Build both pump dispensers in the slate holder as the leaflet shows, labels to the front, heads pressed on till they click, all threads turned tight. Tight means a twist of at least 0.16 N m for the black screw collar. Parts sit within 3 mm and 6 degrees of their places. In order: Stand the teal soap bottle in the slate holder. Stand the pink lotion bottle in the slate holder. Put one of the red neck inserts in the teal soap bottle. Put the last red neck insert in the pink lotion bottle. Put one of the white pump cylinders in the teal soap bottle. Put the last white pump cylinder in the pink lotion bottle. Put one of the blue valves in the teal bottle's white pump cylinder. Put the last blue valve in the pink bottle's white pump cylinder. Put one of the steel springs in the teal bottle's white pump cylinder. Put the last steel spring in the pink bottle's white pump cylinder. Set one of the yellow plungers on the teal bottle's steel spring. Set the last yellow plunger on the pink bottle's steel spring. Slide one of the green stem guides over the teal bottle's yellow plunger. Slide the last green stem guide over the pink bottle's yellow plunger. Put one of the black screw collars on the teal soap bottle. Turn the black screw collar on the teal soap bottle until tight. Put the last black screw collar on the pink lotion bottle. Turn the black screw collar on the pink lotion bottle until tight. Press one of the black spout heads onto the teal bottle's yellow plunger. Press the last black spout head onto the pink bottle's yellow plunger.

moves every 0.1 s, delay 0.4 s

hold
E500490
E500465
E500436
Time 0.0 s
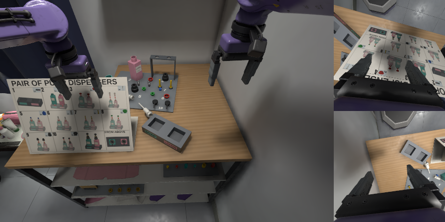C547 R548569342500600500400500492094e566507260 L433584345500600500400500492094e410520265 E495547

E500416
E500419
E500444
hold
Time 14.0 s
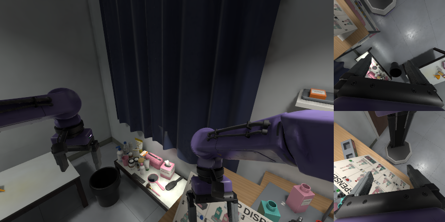C525 R532612305504588452400500492094e553519264 L433593342500600500400500493094e410529262 E495524

B500500492
B500500492
B500500492
B500500491
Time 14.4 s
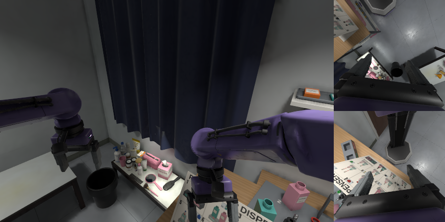C525 R532612305504588452400500492094e553519264 L433593342500600500400500493094e410529262 E495524

B500500490
B500500490
B500500490
B500500491
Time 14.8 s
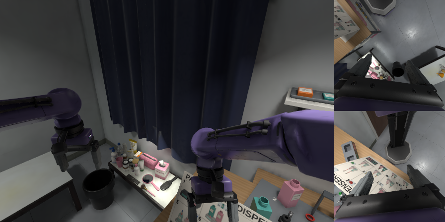C525 R532612305504588452400500492094e553519264 L433593342500600500400500493094e410529262 E495524

B500500491
B500500491
B500500490
B500500490
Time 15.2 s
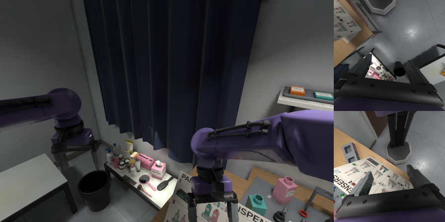C525 R532612305504588452400500492094e553519264 L433593342500600500400500493094e410529262 E495524

B500500491
B500500491
B500500491
B500500491
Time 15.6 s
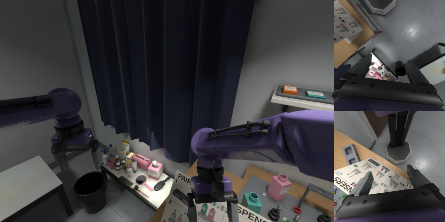C525 R532612305504588452400500492094e553519264 L433593342500600500400500493094e410529262 E495524

B500500492
B500500492
B500500493
B500500493
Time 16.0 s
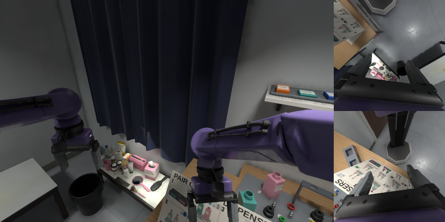C525 R532612305504588452400500492094e554519264 L433593342500600500400500493094e410529262 E495524

B500500493
B500500493
B500500494
B500500495
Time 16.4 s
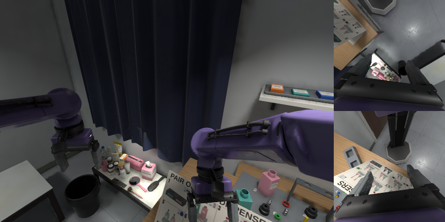C525 R532612305504588452400500492094e553519264 L433593342500600500400500493094e410529262 E495524

B500500496
B500500496
B500500497
B500500497
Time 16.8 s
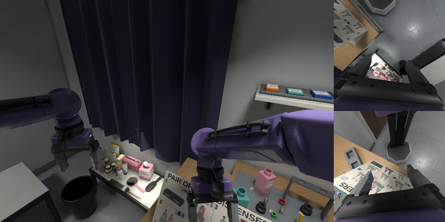C525 R532612305504588452400500492094e553519264 L433593342500600500400500493094e410529262 E495524

hold
B500500498
hold
B500500498
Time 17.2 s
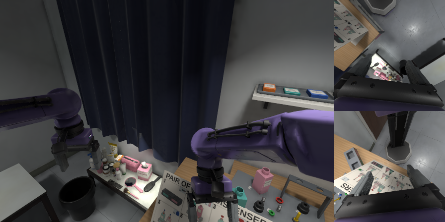C525 R532612305504588452400500492094e553519264 L433593342500600500400500493094e410529262 E495524

B500500494
B500500487
B500500478
B500500469
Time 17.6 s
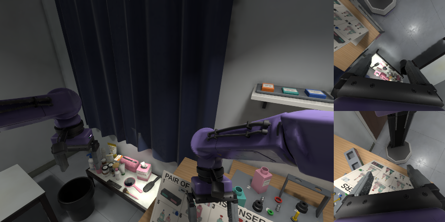C525 R532612305504588452400500492094e553519264 L433593342500600500400500493094e410529262 E495524

L502500501 B500500461
B500500454
R501500500 B500500448
L501499500 B500500441
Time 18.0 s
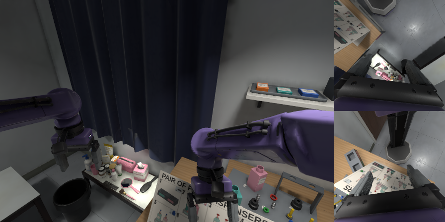C525 R532612305504588452400500492094e554519263 L434593342500600500400500493094e411529263 E495524

B500500435
R501500499 B500500430
B500500425
R501500499500501500500 L501500500 B500500421
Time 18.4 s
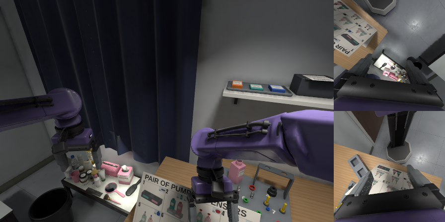C525 R532612305504588452400500492094e553519264 L434593342500600500400500493094e410529262 E495524

B500500417
R501500500 L501500500 B500500414
B500500412
B500500411
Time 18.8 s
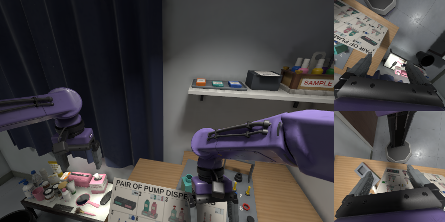C525 R532612305504588452400500492094e555519262 L434593342500600500400500493094e412529265 E495524

B500500411
B500500411
B500500412
B500500414
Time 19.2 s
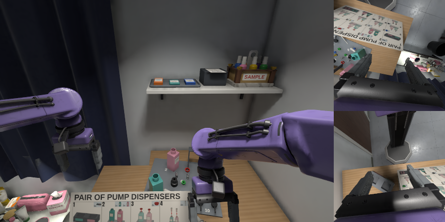C525 R532612305503588452400500493094e555519262 L434593343500600500400500493094e412529265 E495524

B500500417
B500500420
B500500424
B500500429
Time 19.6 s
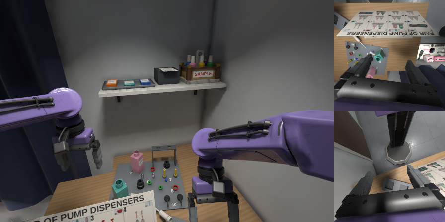C525 R532612305503588452400500493094e554519264 L434593343500600500400500493094e410529262 E495524

B500500434
B500500440
L499500499 B500500446
B500500454
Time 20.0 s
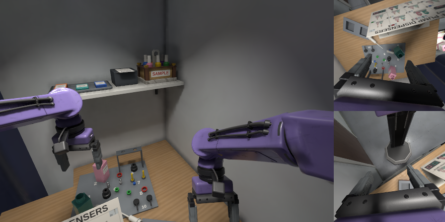C525 R532612305503588452400500493094e553519264 L434593343500600500400500493094e410529262 E495524

B500500461
B500500469
R498500500 L499500499 B500500476
B500500484
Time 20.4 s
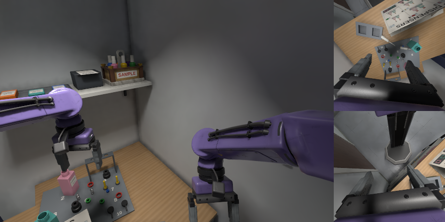C525 R532612305503588452400500493094e553519264 L434593343500600500400500493094e410529262 E495524

R498500500500499500500 L498500499
hold
hold
B501500500
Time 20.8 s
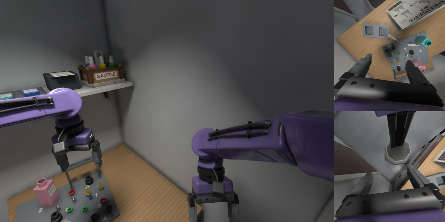C525 R532612305503588452400500493094e553519264 L434593342500600500400500493094e410529262 E495524

B502500500
B503500500
hold
B503500500
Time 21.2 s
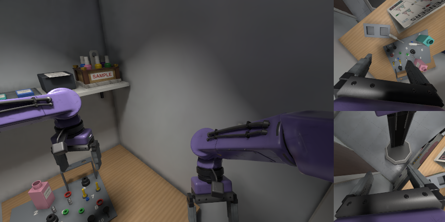C525 R532612305504588452400500492094e553519264 L433593342500600500400500493094e410529262 E495524

B504500500
B504500500
B504500500
B505500500
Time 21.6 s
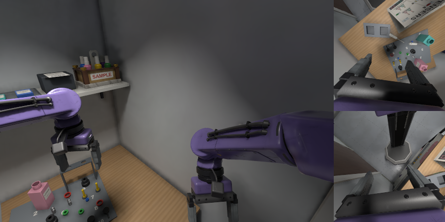C525 R532612305504588452400500492094e553519264 L433593342500600500400500493094e410529262 E495524

B505500500
B505500500
B505500500
B506500500
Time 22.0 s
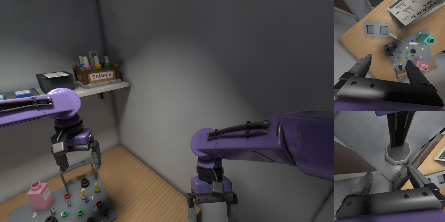C525 R532612305504588452400500492094e553519264 L433593342500600500400500493094e410529262 E495524

B506500500
B506500500
B506500500
B506500500
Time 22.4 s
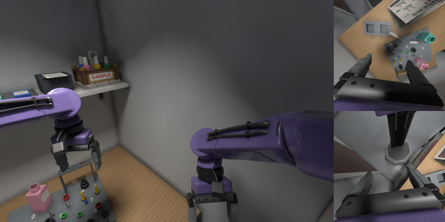C525 R532612305504588452400500492094e553519265 L433593342500600500400500493094e410529263 E495524

B505500500
B505500499
B505500499
B505500500
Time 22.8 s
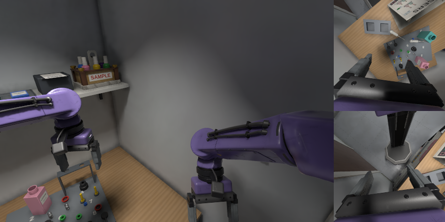C525 R532612305504588452400500492094e553519264 L433593342500600500400500493094e410529262 E495524

B505500500
B505500500
B504500500
B504500500
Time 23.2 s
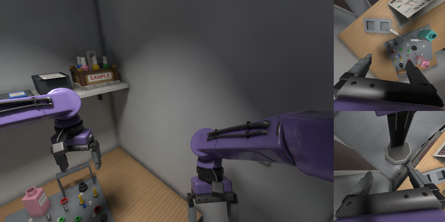C525 R532612305504588452400500492094e553519264 L433593342500600500400500493094e410529262 E495524

hold
B503500500
hold
B503500500
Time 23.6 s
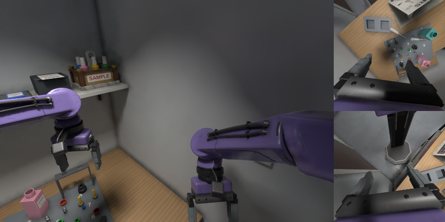C525 R532612305504588452400500492094e553519264 L433593342500600500400500493094e410529262 E495524

hold
hold
hold
hold
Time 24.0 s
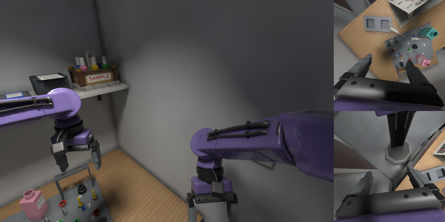C525 R532612305504588452400500492094e553519264 L433593342500600500400500493094e410529262 E495524

E501501
E516515
E545541
E578572
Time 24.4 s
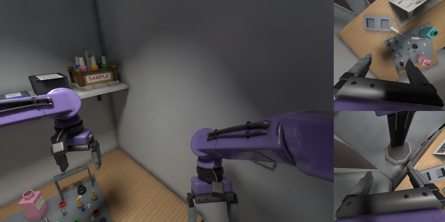C525 R532612305504588452400500492094e553519264 L433593342500600500400500493094e410529262 E495524

E602594
E607598
E591583
E558553
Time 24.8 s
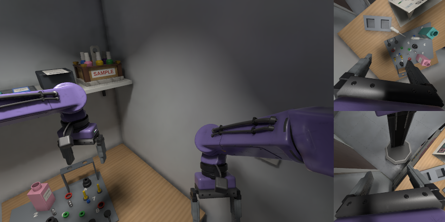C529 R539610302499588452400500501094e557517260 L444591348500600500400500502094e414527270 E500529

hold
hold
hold
hold
